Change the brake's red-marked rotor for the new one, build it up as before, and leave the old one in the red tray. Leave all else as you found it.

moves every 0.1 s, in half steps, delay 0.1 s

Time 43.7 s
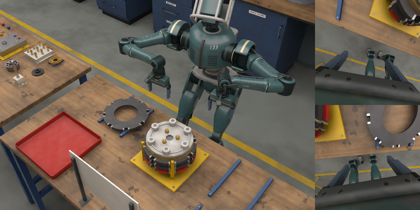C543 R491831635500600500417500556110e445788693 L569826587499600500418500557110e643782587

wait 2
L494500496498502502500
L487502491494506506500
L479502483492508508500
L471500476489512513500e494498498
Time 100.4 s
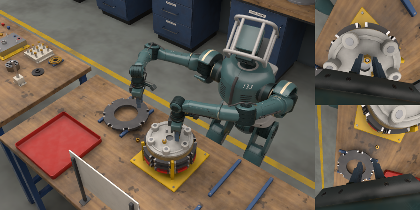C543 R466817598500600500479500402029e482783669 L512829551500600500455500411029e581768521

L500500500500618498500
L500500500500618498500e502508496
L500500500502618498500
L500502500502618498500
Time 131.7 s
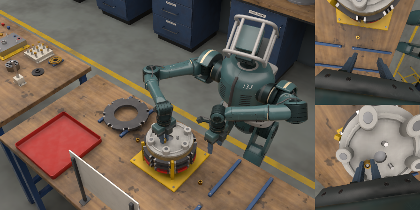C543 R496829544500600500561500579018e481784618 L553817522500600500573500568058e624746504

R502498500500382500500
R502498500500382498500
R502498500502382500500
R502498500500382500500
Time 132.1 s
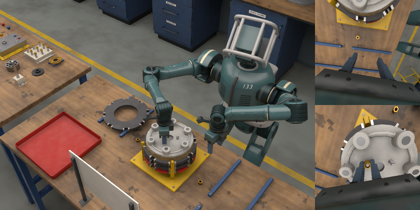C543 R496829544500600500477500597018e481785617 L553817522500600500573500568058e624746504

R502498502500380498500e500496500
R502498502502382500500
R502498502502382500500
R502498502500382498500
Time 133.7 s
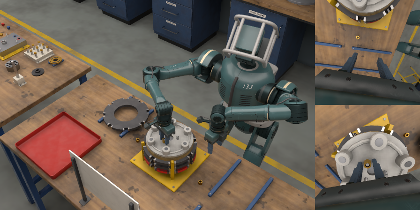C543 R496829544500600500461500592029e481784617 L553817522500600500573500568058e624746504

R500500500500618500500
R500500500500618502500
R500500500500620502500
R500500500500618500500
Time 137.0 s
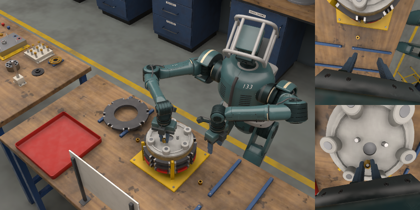C543 R496828545500600500599500486018e481783618 L553817522500600500573500568058e624746504

R502500498500390500500e500500500
R502500498500390498500
R502500500500390498500
R502500500500390500500
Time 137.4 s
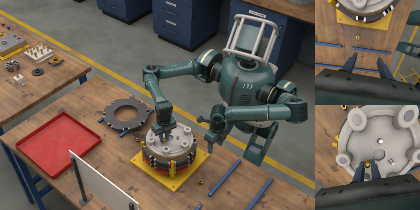C543 R496828544500600500583500556018e481783618 L553817522500600500573500568058e624746504

R504500500500390500500
R504500500500390498500
R504500500502390498500
R504500500502390500500
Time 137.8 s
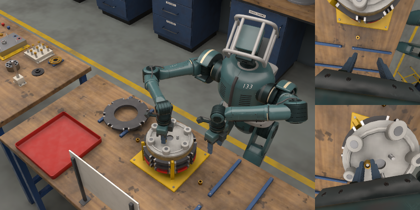C543 R496828544500600500505500600018e481785618 L553817522500600500573500568058e624746504

R504500500500390498500
R504500502502390498500
R504500502502390500500e500498502
R504500502502390500500
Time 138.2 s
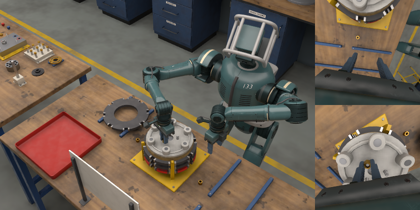C543 R496828544500600499429500571018e481785617 L553817522500600500573500568058e624746504

R504500502502396500500
R502494502500436498500
R502490502500478498500
R502492502
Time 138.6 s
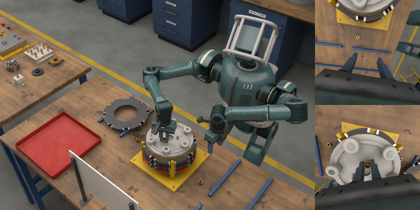C543 R496827544500600499404500528018e481785617 L553817522500600500573500568058e624746504

R502496502502500500500
hold
hold
R502476502
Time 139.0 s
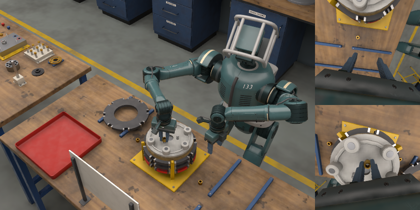C543 R496827544500600500404500528018e481785617 L553817522500600500573500568058e624746504

R500456506500506500500
R491456525500528500500
R481470547500554500500
R470486572500580500500
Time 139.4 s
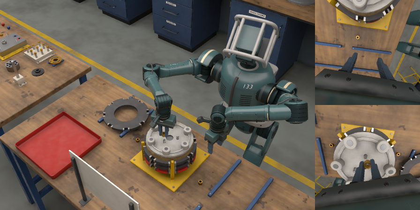C543 R494819550500600500412500547018e480781622 L553817522500600500573500568058e624746504

R463494590500598500500e483494589
R459498596500606500500
R459498598502610498500
R459498598502610498500
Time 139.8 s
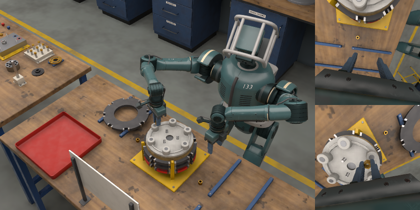C543 R485818570500600500471500596018e477782643 L553817522500600500573500568058e624746504

R459498596500608500500
R461500594502610502500
R465502588502610500500e519500585
R472508572502608500500
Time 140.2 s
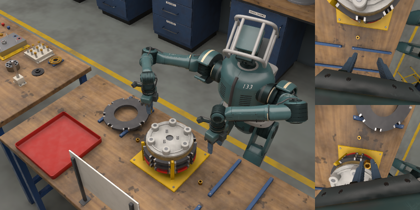C543 R477818591500600500552500586018e480783664 L553817522500600500573500568058e624746504

R479514553500608500500
R486524531502610500500
R493528512502610500500
R498530502502610502500
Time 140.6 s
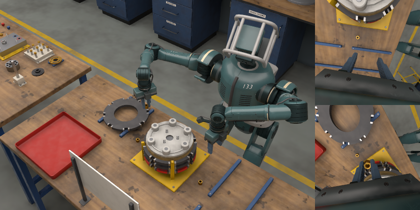C543 R474823599501600500598499519018e483785671 L553817522500600500573500568058e624746504

R500532500500608502500
R500532500500608502500
R500532500500610502500e502504506
R502532500500610500500e502500506
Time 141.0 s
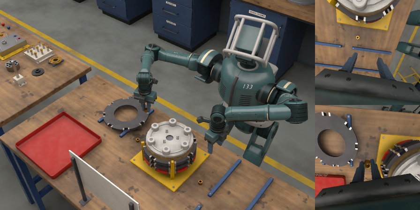C543 R473829599500600500586500450018e483786672 L553817522500600500573500568058e624746504

R500532500500610500500
R500534500500610500500
R500532500500610502500
R500532502500610502500
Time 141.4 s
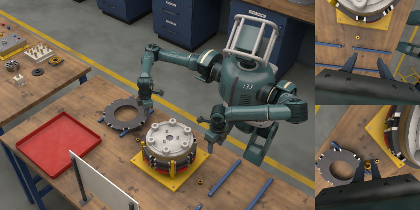C543 R474837599500600500510500401018e483788673 L553817522500600500573500568058e624746504

R500532500500610500500
R500538500500610500500
R500550500500602500500e498504500
R500574500500570500500
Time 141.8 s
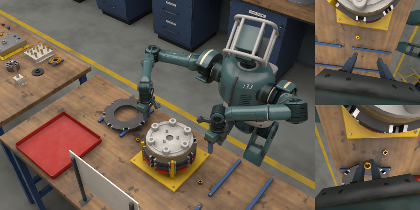C543 R474845599500600500442500419018e483790673 L553817522500600500573500568058e624746504

R498594500500536502500
R500598502
R500584502
R500560500
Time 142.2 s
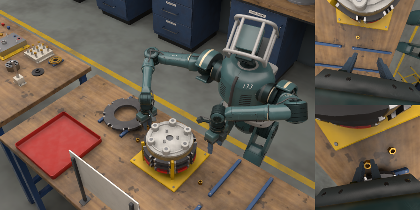C543 R474864599500600500423500436018e483793672 L553817522500600500573500568058e624746504

R500538500500500500500
R500518500
hold
hold
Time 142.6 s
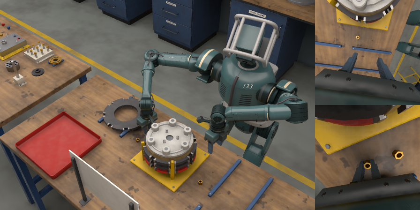C543 R474871599500600500423500436018e482795670 L553817522500600500573500568058e624746504

R500504500500502500526
hold
R500502500
hold
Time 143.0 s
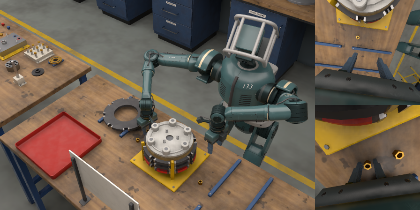C543 R474872599500600500423500436041e482796670 L553817522500600500573500568058e624746504

hold
hold
R500496500
R500474500
R500448500
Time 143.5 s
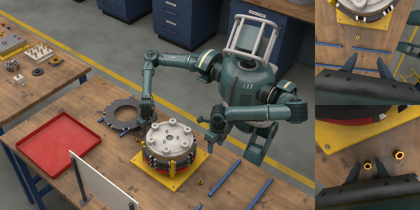C543 R474871599500600500423500436044e482795671 L553817522500600500573500568058e624746504

R500422500
R500402498
R500394498
R500392500e500472504 Le500500502
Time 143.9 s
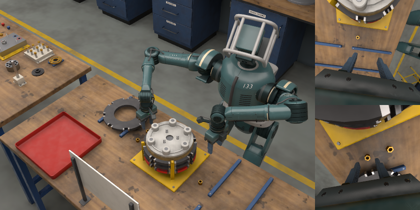C543 R474852598500600500423500436044e483791673 L553817522500600500573500568058e624746504

R500392500e500470498
R502392496 L496500502
R507400482500498498500 L477500511500498500500
R512414463500494498514 L453502523500496500500
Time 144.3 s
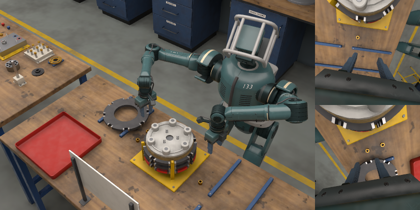C543 R474828598500600500423500436044e482785671 L552817522500600500573500568058e622746505

R522446435500490500500 L428502534500494500500
R531478412500488500500 L408504543500494502500
R535496402500488500500 L402504545500492502500
R535504404500488500500e489486410 L406506545500492502500
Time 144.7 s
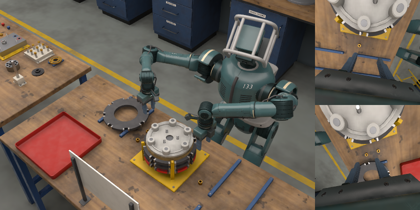C543 R480818583500600500428500430049e478781653 L535818530500600500570500572058e603748512

R528518424500488500500e496490426 L424520536500494502500
R519534449500492500500 L445536525
R511544473 L471546514500498500500
R504544492 L490544505
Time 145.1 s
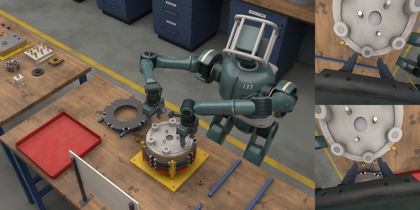C543 R485823568500600501433501425058e477781641 L520824538500600501567499574058e591753519

R500528500 L500528498
L502510498
R500502502
R500500502500500500460 L500498500500500500460
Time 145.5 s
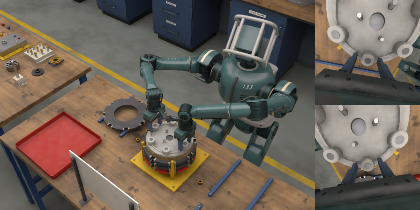C543 R485828567500600500433500425058e477783642 L520829538500600500567500575058e590755518

R498500500500500500460 L500498500498500500460
R498500500500500500460 L500500500500500500460
R500500500500500500460 L500500500500500500460
R502500500500500500461 L500500500500500500490
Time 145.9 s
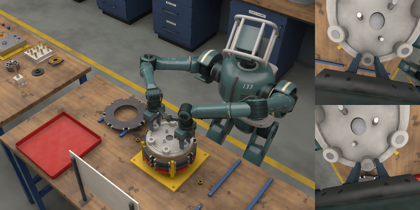C543 R485828568500600500433500425039e477783642 L520828538500600500567500574039e590755518

L500500500500500500490
L500500500500500500490
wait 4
R500476500 L500476500
R502452498 L502452500
R508432494498498500500 L508432496500498502500
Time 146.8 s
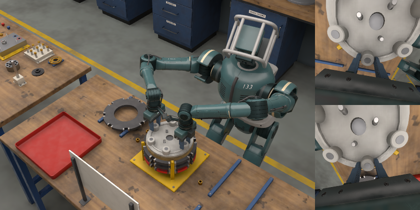C543 R485826567501600501433501425039e477781641 L520826538501600500567499574039e591753519

R519426489 L522432493
R540446470498494500500 L547448479498494502500
R562474455498490502500 L570472470500490502500
R575492446500488500500 L586490463500488500500e578472464
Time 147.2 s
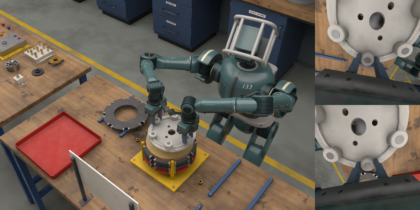C543 R491815563500600500436500423039e478777634 L527816534500600500564500577039e601747515

R579494444500486500500 L592494463502488500500e584476465
R581492442498486500500 L594492463502488500500
R583492441498486500500 L594492463500488500500
R583492441496486500500 L594492463500488500500
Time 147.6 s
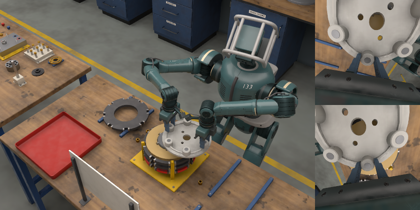C543 R508815551501600501444501417039e483775617 L547816525500600500556501583039e621743507

R583492441496486500500 L594494463502488500500
R583492441498486500500 L592494463502488500500
R583492439496486500500 L592494463502488498500
R583492439496486500500 L592494465502488498500
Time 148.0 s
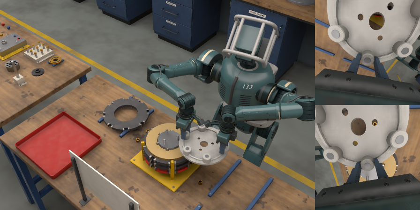C543 R526815538500600501453501412039e491774600 L567816516499600499547501588039e643744503

R583492441496486500500 L592494465502488500500
R583494441496486500500 L592496465502488500500e600532503
R583498441496488500500 L590500465504488500500e598550501
R579510442496488500500 L588512467504490500500e594582493
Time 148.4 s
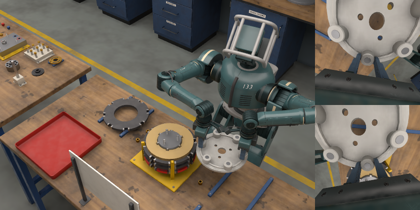C543 R544816525500600501463501407039e505773585 L587816508500600499537501593039e665753503

R575526444496488500500 L584528467502490500500e586594495
R566548452496490500500 L573550474502492498500e570598498
R554566463496492500500 L559568481502494498500e552590503
R537582474 L541584488504496498500e538570506
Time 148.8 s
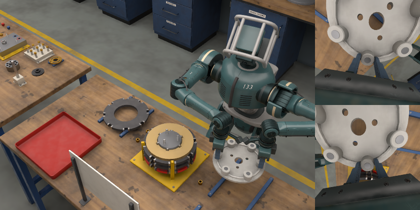C543 R560825513500600500471500404039e519778575 L604825500499600499529501596039e681774503

R521590485498500500500 L526592493e518552503
R510594493498500500500 L512598499502500498500e508540498
R502592500 L506596504
R500580502 L504584504
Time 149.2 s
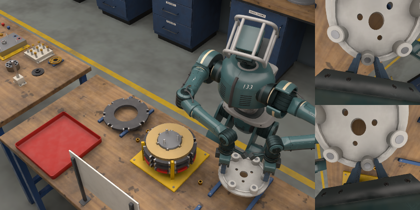C543 R564847510501600500474500404039e522790572 L609847498499600499527501596038e684783502

R498564502 L502568504e489520491
R498542502 L502546504
R496522502 L502526504
R496504500 L502508502
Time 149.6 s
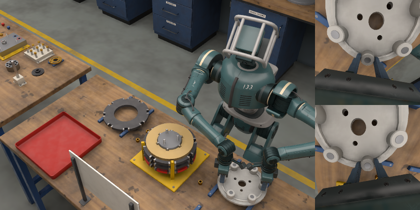C543 R565861510501600500473500404039e522796572 L609861498499600500527500596039e682786501

hold
hold
R496506500500502502519 L502514504500502498519
hold
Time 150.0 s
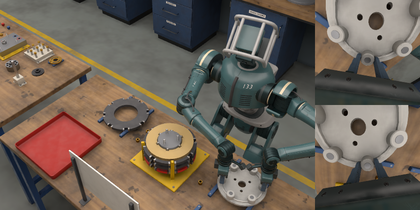C543 R565861510501600500473500404039e523796572 L609861498500600500527500596040e682786501

L502512502
hold
hold
hold
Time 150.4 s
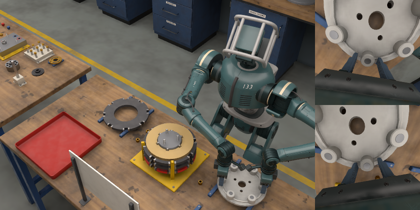C543 R564862510500600500472500404058e523796572 L609862498500600500528500596057e681786501

R500486502 L500490504
R502464500 L500468504
R500436500 L498438500
R496412502 L496412500
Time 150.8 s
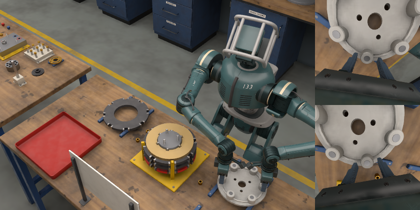C543 R564854510500600500472500404058e522792572 L609854499500600500528500596057e683785502

R488400509502502500500 L488400505502502500500
R479398517502504500500 L479400511
R461408526500506500533 L465408516500506500533e469458486
R444422537500508500500 L449422521500508500500e451450479
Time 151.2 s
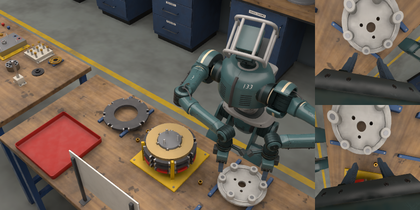C543 R559833514500600500470500405063e516781576 L605833501500600500530500595062e680779501

R430442548500510500500 L435440526500510500500
R423462554502510500500 L428462530500512500500
R417480559502512500500 L424478532500512500500
R415492561500512500500 L420490532500512500500
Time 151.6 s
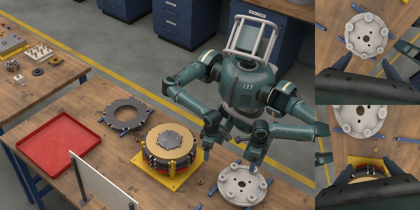C543 R542823525500600500462500407091e501776588 L590824507500600500538500592090e664770495

R415498563500512500500 L418498533500512500500
R415500563502512500500 L420502532500512502500
R415500563502514500500 L420500532500512502500e414476499
R417500563502514500500 L420500532500512502500
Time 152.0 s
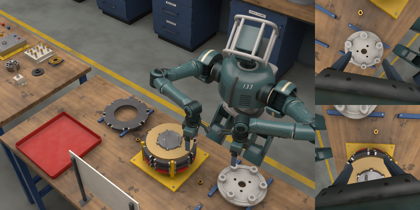C543 R524823539500600500453500412091e488777605 L572823515500600500547500588090e644764493

R417500563502512500500 L418500533500514500500
R417502561500512500500 L418500531500514500500
R417502563500512500500 L418500531500512502500
R417500565502512500500 L418500531500512502500
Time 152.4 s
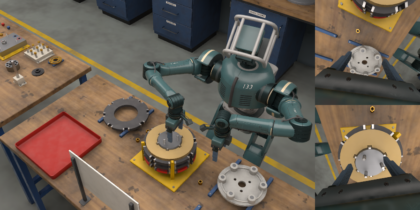C543 R505823553500600499445500416091e480779623 L554823522500600500555500583090e624762496

R419498562502514500500e484502579 L418500531500512500500
R419500562500514500500e490500575 L418500531498512500500
R421506562500512500500 L420506530498512502500
R427516558500510502500 L421516528500512502500
